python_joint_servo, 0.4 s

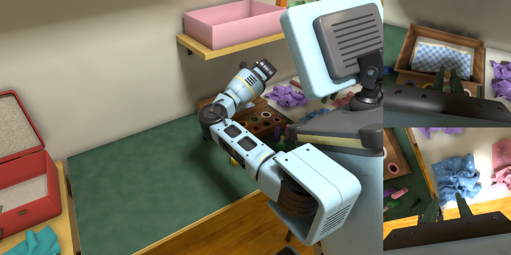R joints 146 63 -97 124 -74 95 -118, 417 -281 154, 1 0 -100, -1 -100 -1, 40. L joints 121 11 -78 87 54 -91 71, 638 4 155, 58 -1 -81, 0 -100 1, 15. Torso joints 320. Base. Camera -148 611 762, 72 -31 -63, -44 -89 -7
right.servo_j([2.541, 1.104, -1.701, 2.170, -1.300, 1.650, -2.066])
right.gripper.move(0.040)
left.servo_j([2.120, 0.198, -1.357, 1.516, 0.938, -1.583, 1.243])
left.gripper.move(0.015)
torso.move(0.320)
base.move(0.000, 0.000, 0.000)

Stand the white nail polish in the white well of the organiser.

left.servo_j([2.132, 0.065, -1.379, 1.490, 0.928, -1.628, 1.340])
left.gripper.move(0.008)
